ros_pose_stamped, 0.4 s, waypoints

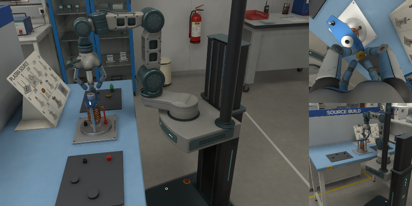R 451 -155 1079, 0 -1 -100, -19 -98 1, 38, tips 0 -28 157, 28 0 157, 0 29 157, -28 0 157. Base. Camera 601 934 1552, -34 -81 -47, -92 40 -3
pose: {position: {x: 0.4508, y: -0.1555, z: 1.0785}, orientation: {x: 0.996, y: -0.094, z: 0.001, w: 0.003}}
gripper: {position: 0.0375}
thumb: {thumb_x: 0.0000, thumb_y: -0.0280, thumb_z: 0.1572}
index: {index_x: 0.0285, index_y: 0.0000, index_z: 0.1573}
middle: {middle_x: 0.0000, middle_y: 0.0285, middle_z: 0.1570}
ring: {ring_x: -0.0279, ring_y: 0.0000, ring_z: 0.1575}
base: {forward: 0.0000, left: 0.0000, turn_left: 0.000}

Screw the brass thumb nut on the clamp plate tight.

pose: {position: {x: 0.4513, y: -0.1548, z: 1.0782}, orientation: {x: 0.943, y: 0.334, z: 0.001, w: 0.001}}
gripper: {position: 0.0376}
thumb: {thumb_x: 0.0000, thumb_y: -0.0281, thumb_z: 0.1571}
index: {index_x: 0.0283, index_y: 0.0000, index_z: 0.1573}
middle: {middle_x: 0.0000, middle_y: 0.0283, middle_z: 0.1569}
ring: {ring_x: -0.0280, ring_y: 0.0000, ring_z: 0.1574}
base: {forward: 0.0001, left: 0.0000, turn_left: -0.001}
